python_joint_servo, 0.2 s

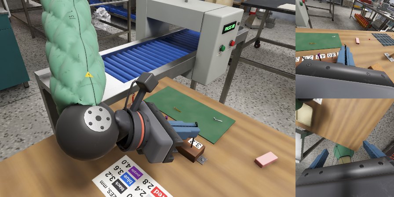R joints 111 49 -88 120 -69 99 -107, 620 -168 214, 0 0 -100, 0 -100 0, 110. L joints 113 9 -126 88 47 -83 -61, 975 1 79, 82 45 -36, 49 -87 0, 3. Torso joints 502. Camera 899 -299 365, -4 81 -58, 100 8 4
right.servo_j([1.937, 0.849, -1.530, 2.087, -1.209, 1.722, -1.871])
right.gripper.move(0.110)
left.servo_j([1.967, 0.157, -2.205, 1.540, 0.813, -1.453, -1.064])
left.gripper.move(0.003)
torso.move(0.502)

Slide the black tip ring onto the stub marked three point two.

right.servo_j([1.937, 0.849, -1.530, 2.088, -1.209, 1.722, -1.871])
left.servo_j([1.957, 0.153, -2.212, 1.541, 0.793, -1.451, -1.053])
left.gripper.move(0.000)
